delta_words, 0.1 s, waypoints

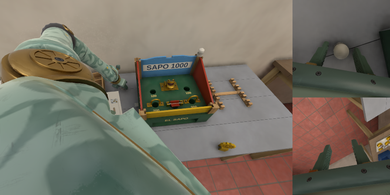R 650 318 -88, 42 90 14, 13 -22 97, 48. L -173 657 569, 15 93 34, 92 0 -40, 57. Base. Head 51 54. Camera 681, 0 81 58, 100 0 0

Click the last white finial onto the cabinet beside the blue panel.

R up 1 tipaway 0 L down 3 tipaway 0 B500500500 E498500
